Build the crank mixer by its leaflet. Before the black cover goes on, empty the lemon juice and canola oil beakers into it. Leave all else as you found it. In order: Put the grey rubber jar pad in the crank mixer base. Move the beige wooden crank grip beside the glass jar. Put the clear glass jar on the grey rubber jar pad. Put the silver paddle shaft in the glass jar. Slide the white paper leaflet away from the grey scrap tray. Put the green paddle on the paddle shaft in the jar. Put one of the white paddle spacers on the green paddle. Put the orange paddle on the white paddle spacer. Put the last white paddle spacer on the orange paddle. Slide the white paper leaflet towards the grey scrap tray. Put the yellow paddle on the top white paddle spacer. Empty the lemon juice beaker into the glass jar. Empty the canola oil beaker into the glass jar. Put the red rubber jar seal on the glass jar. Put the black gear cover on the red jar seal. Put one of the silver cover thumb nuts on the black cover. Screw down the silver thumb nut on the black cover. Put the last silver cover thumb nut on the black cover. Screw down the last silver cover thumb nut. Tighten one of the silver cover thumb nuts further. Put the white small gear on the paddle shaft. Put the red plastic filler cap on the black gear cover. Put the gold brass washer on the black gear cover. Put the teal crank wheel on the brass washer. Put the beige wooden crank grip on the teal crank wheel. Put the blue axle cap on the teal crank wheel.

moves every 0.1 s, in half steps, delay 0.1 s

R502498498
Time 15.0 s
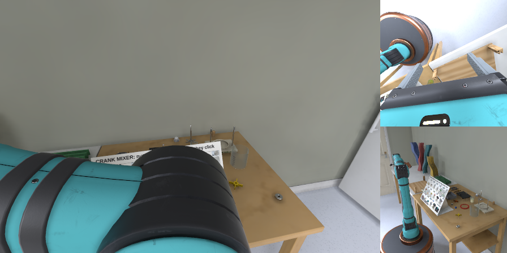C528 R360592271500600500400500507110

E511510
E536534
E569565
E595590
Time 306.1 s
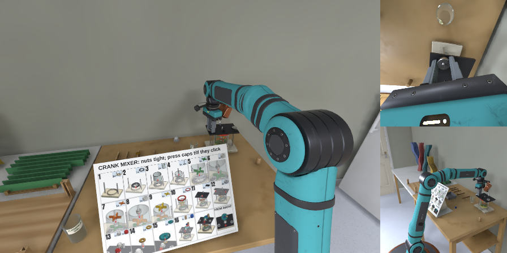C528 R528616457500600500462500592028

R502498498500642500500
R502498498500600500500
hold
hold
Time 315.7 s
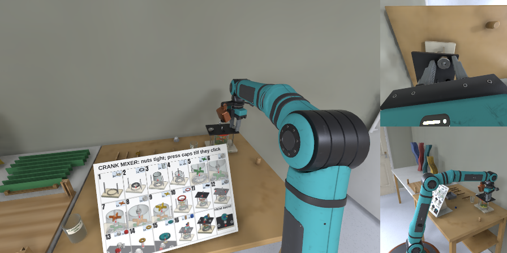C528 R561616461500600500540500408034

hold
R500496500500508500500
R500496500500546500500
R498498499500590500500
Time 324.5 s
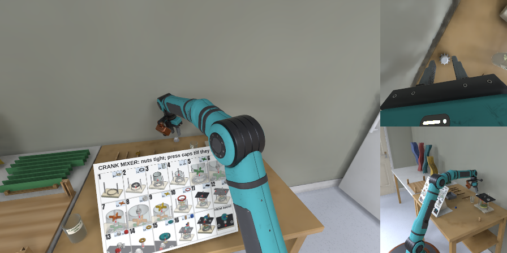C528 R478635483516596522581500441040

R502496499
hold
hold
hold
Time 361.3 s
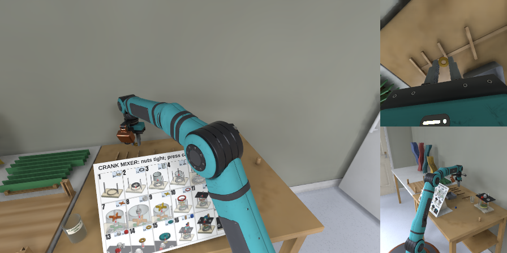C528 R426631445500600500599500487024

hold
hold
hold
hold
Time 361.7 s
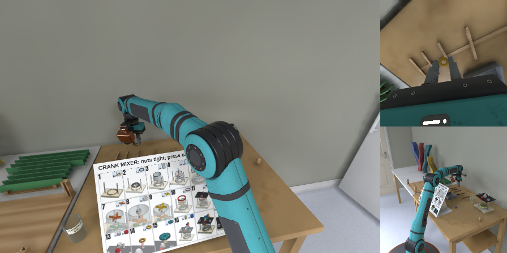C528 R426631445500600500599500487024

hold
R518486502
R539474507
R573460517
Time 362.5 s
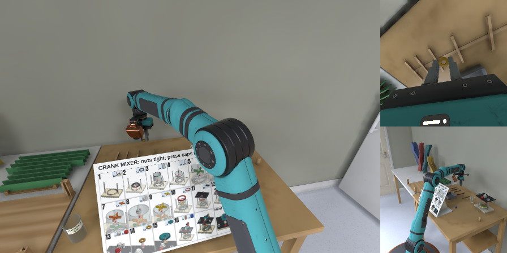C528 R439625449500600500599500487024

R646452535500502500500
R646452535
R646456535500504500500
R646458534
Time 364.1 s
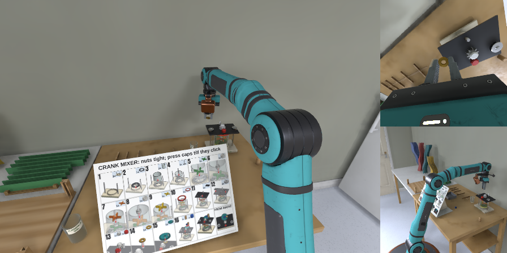C528 R528603471499600500599501483024

R578514519
R547516510
hold
hold
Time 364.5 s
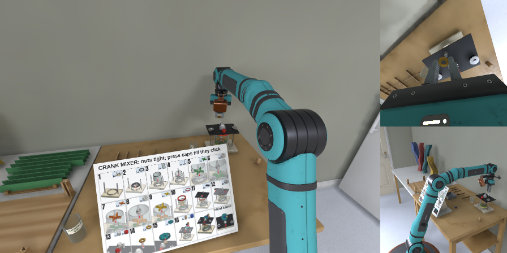C528 R542605475500600500598500482024

hold
hold
hold
hold
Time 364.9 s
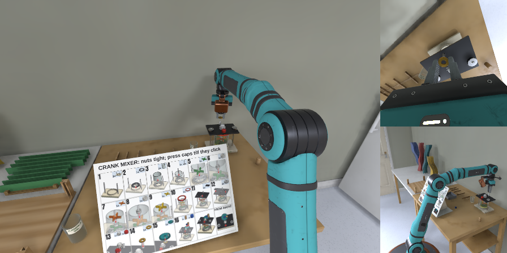C528 R543605475500600500598500482024

hold
hold
hold
hold
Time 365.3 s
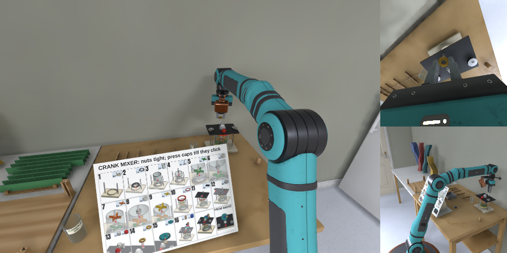C528 R543605475500600500598500482024

hold
hold
hold
hold
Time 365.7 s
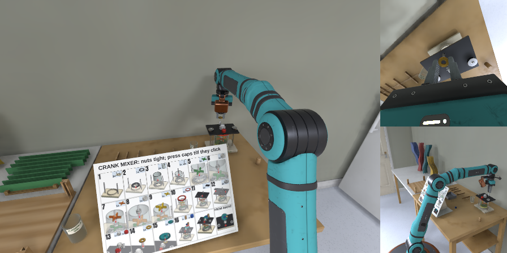C528 R543605475500600500598500482024

hold
hold
hold
hold
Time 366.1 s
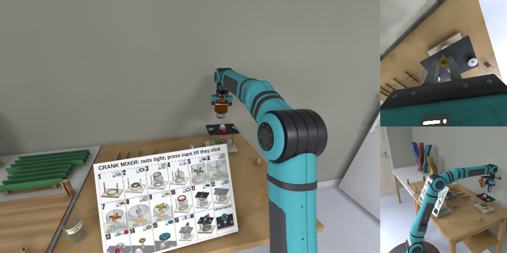C528 R543605475500600500598500482024

hold
hold
hold
hold
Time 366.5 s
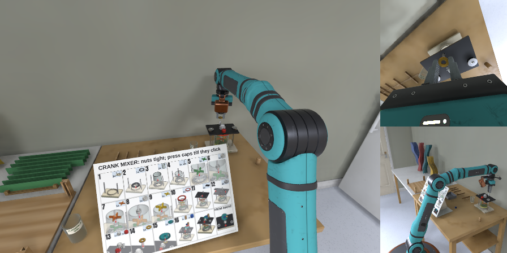C528 R543605475500600500598500482024

R502514498
R501530496
R501540496
R502538498
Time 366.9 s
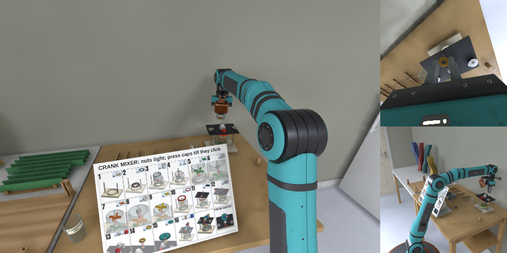C528 R543607475500600500598500482024

R502540498
R502542498
R502534498
hold
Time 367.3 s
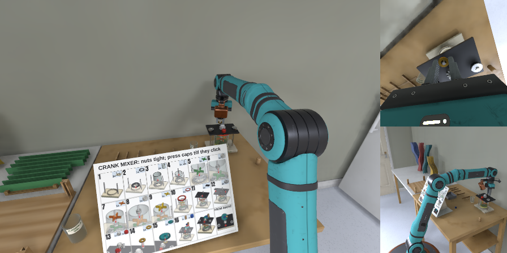C528 R543613475500600500598500482024

hold
hold
hold
hold
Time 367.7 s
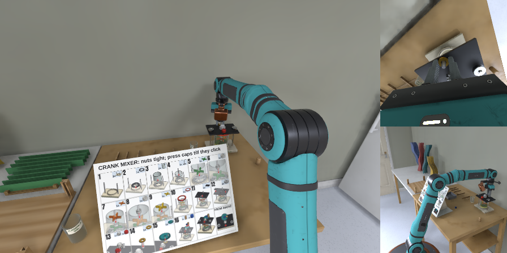C528 R543616475500600500598500482024

R500498498
hold
hold
hold
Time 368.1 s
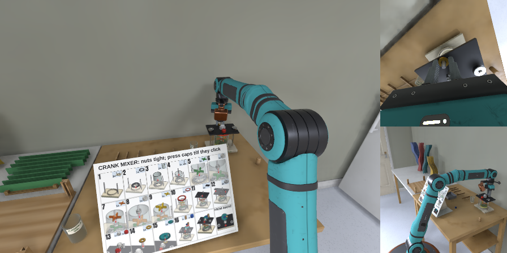C528 R543616475500600500598500482024

hold
R502498498500500500515
R502498498500500500513
hold
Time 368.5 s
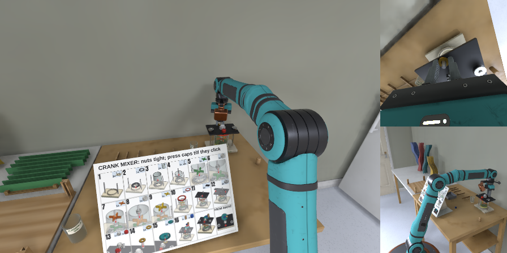C528 R543616475500600500598500482038

hold
hold
hold
hold
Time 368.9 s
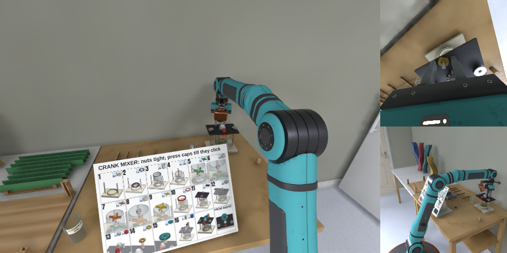C528 R543616475500600500598500482036

hold
R502470498
R500446498
R495426495502498502500
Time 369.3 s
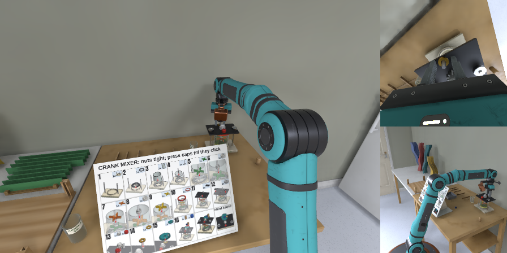C528 R543616475500600499598500482036

R486422488
R461430475500494500500
R434440459500490500500
R407456443500486500500
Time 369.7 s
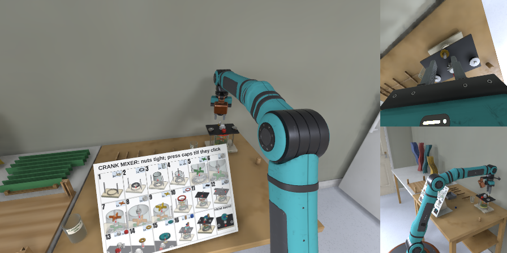C528 R541605474500600500599500483036

R388470431500484500540
R376484423500482500540
R370496421500482500540
R370504420500482502522
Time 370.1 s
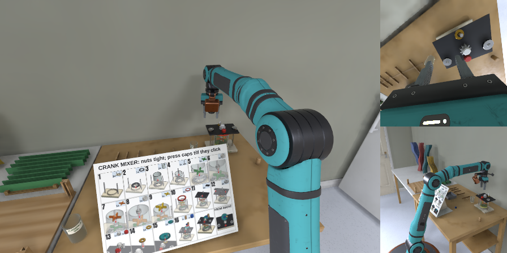C528 R525600465500600500600500491066

R370510419500482502500
R370514420500482502500
R370516419500482500500
R370520420500482500500
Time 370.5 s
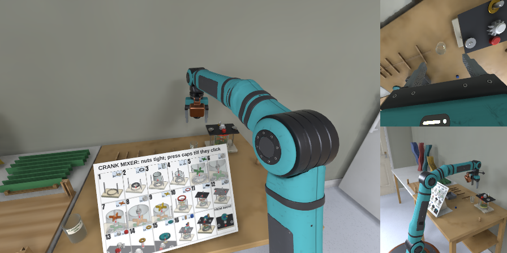C528 R505601453500600500600500500088

R372522421498482502500
R372524420500482502500
R373526421500482502500
R373528421500482502500
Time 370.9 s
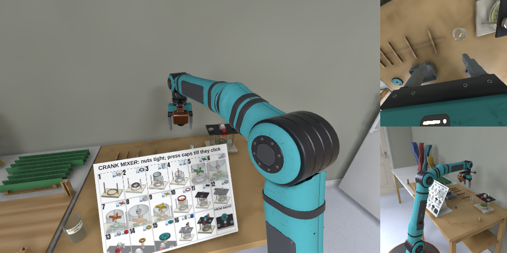C528 R485605441501600500600499510088

R373530420500482502500
R372532421498480502500
R371534422500480502500
R373536422500482500500
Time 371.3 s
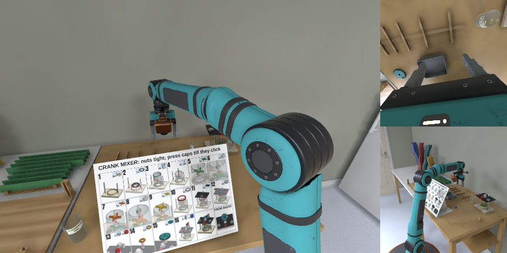C528 R463610428500600500598500520088

R374538423500482500500
R375538421500482502500
R374540422499482502500
R375542423499482502500
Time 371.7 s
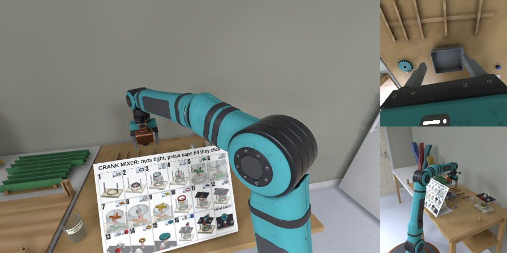C528 R446616418501600501596499529088

R376544424499482502500
R376546425499482502500
R377548424499482502500
R381554426500484500500
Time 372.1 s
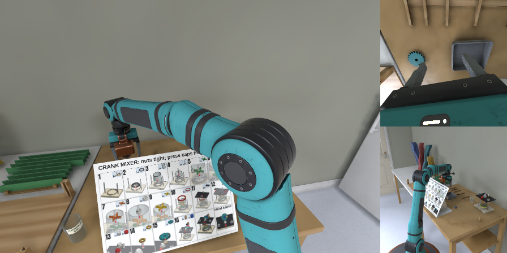C528 R424624405500600500592500539088

R389558430500484500500
R410558443499488502500
R432552456499490502500
R462534474
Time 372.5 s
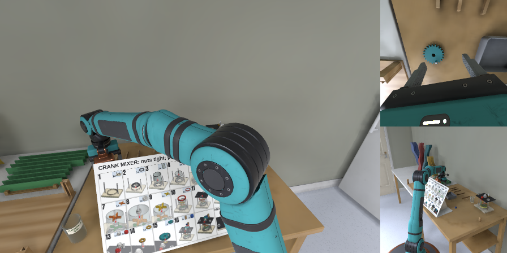C528 R409632396501600501589499545088

R481518485
hold
hold
hold
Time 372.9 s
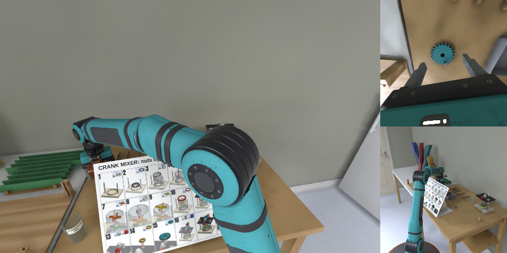C528 R404637393500600500588500547088

hold
hold
hold
hold
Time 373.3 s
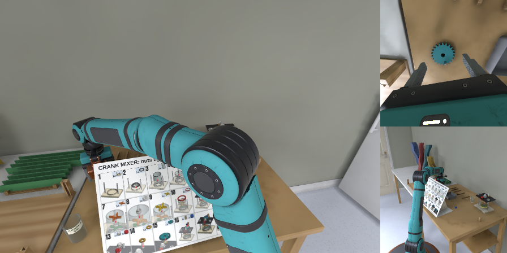C528 R403637392500600500588500548088

hold
hold
hold
hold
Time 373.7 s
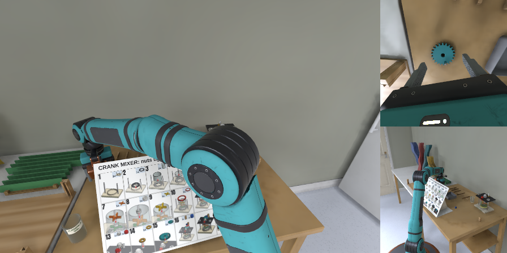C528 R403637392500600500588500548088

hold
hold
hold
hold
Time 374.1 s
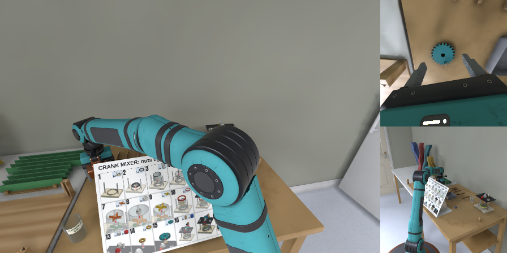C528 R403637392500600500588500547088

hold
hold
hold
hold
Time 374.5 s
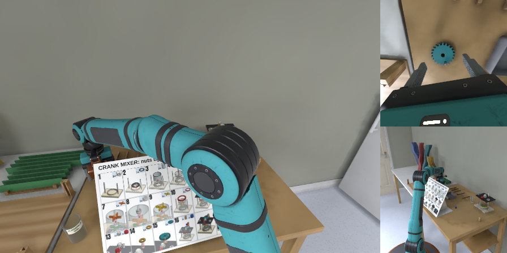C528 R403637392500600500588500547088

R501512498500492500500
R498526499500486500500
R498540499500484500500
R498544499500488500500
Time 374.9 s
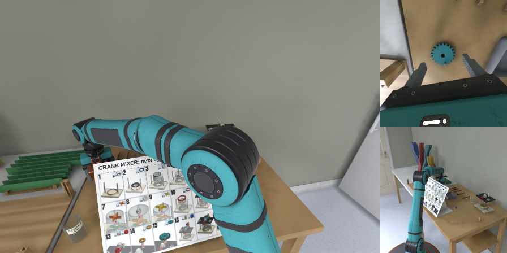C528 R403638392500600500587500550088

R501544498
R501540498
R501530498
hold
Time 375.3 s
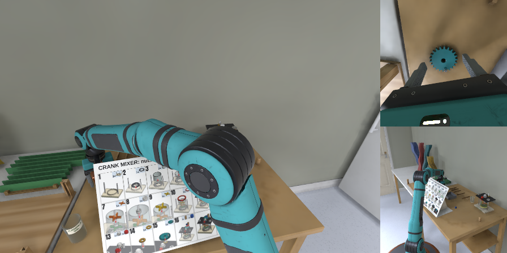C528 R403646393500600500584500554088

hold
hold
R501496498500500500460
R501496498500500500460
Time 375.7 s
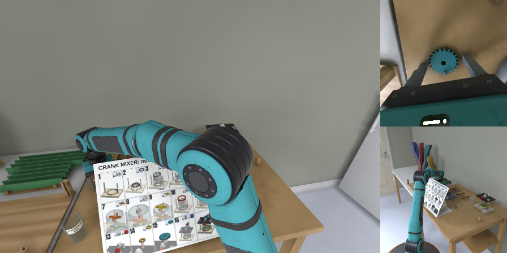C528 R403648393500600500584500554088

R501496498500500500460
R501496498500500500490
R501494498500500500490
R501480498502500501490
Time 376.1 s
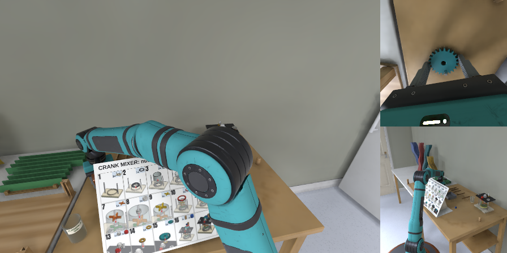C528 R403648393500600500584500554069

R503462499
R504440498
R504426498500500500500
R502426497
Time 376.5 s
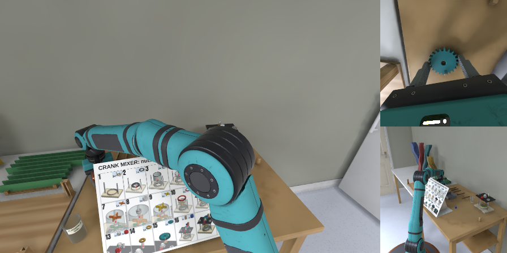C528 R403644393500600500584500554069

R501434498
R501454498
hold
hold
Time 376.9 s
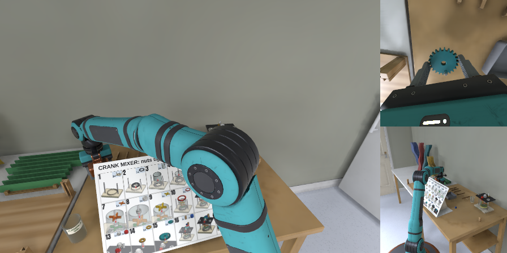C528 R403634393500600500584500554069

hold
hold
hold
hold
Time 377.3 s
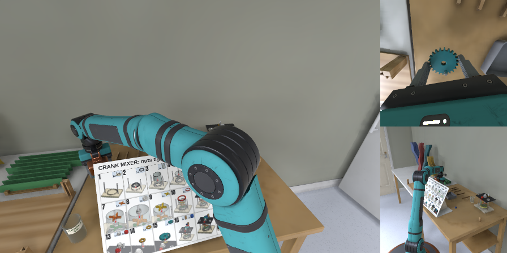C528 R403633393500600500584500554069

hold
hold
hold
hold
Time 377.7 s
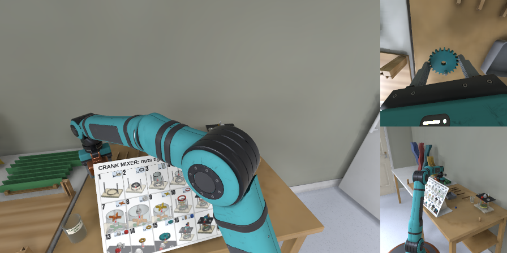C528 R403633393500600500584500554069

hold
R519486508500504500500
R537476519500508500500
R570464538500514500500
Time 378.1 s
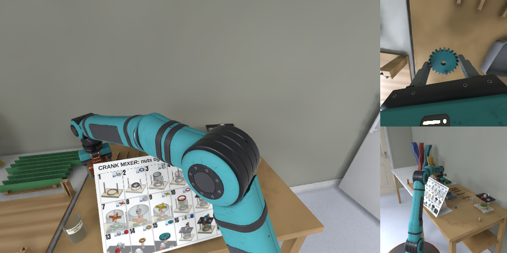C528 R403633393500600500584500554069

R598458555500520500500
R617456566500524500500
R627456572500526500500
R633456574500526500500
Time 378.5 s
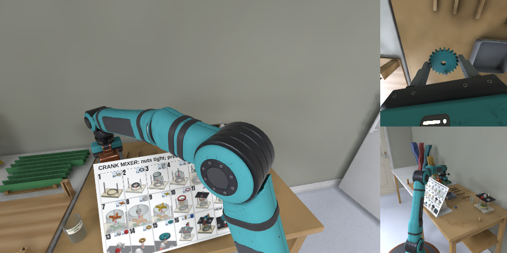C528 R416627400500600500589500546069

R634458576501528498500
R635458577503528499500
R635460577503528499500
R636462576501528498500
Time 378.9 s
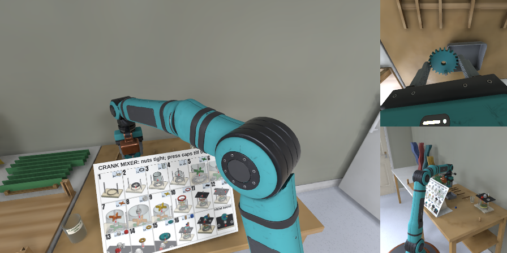C528 R436621412500600500594501533069

R637462577500528500500
R637464577500528500500
R636464577500528500500
R636464577500528498500
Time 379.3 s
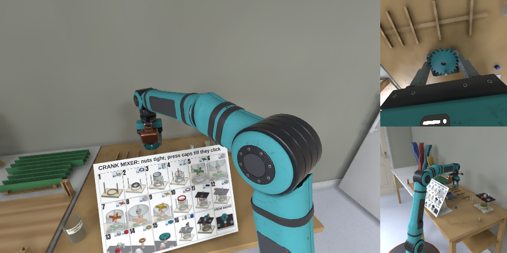C528 R459615425499600500599501517069

R636464578502528498500
R638464577502528498500
R638466577502528498500
R639468576500530498500
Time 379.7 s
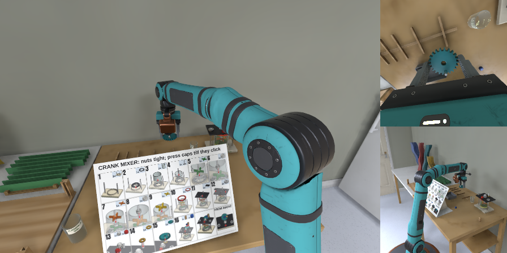C528 R477611436499600500600501504069

R638470579500530500500
R637470578500530500500
R638470578500528500500
R638472577502528498500
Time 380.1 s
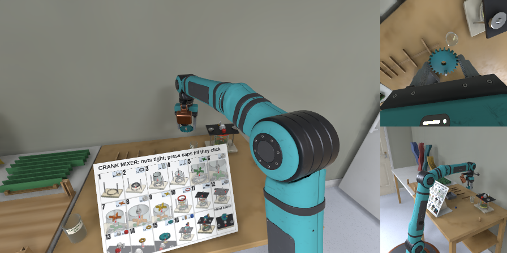C528 R497607448499600500599501489069

R639476578502528498500
R639478578502528498500
R639480577502528500500
R634486576500528500500
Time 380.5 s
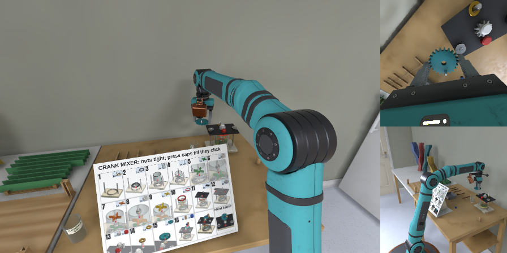C528 R518603460500600500597500474069

R627494572500526500500
R603506557499522498500
R576514541501516497500
R544512522
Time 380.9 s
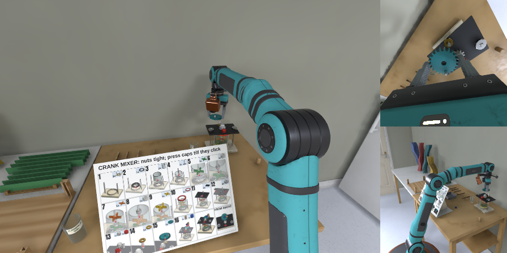C528 R538602472499600499592500461069

R522508510
hold
hold
R502498499
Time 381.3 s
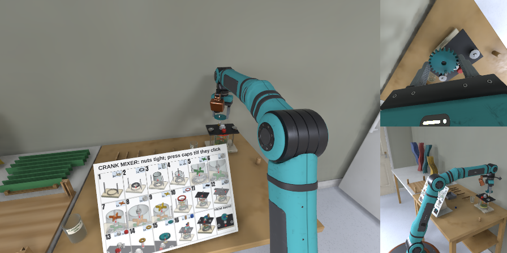C528 R543604475500600500590500457069

hold
hold
hold
hold
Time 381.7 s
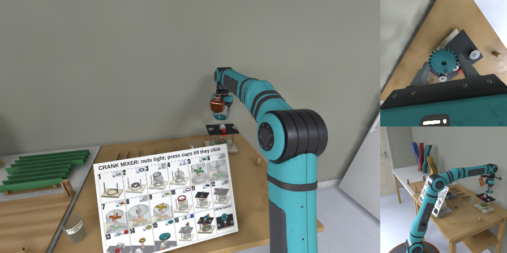C528 R543604475500600500590500457069

hold
hold
hold
hold
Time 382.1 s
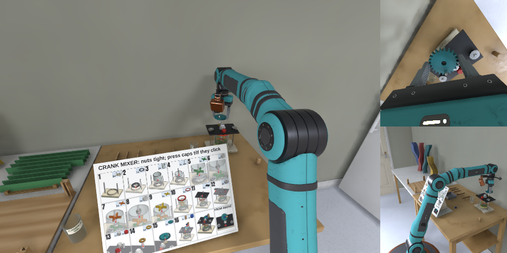C528 R543604475500600500590500457069

hold
hold
hold
hold
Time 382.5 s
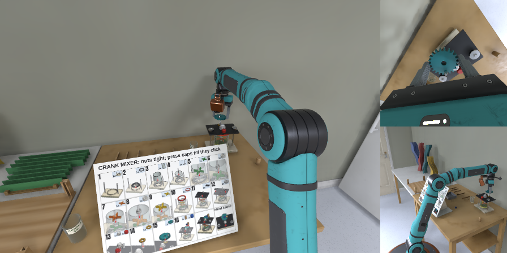C528 R543604475500600500590500457069

hold
hold
hold
hold
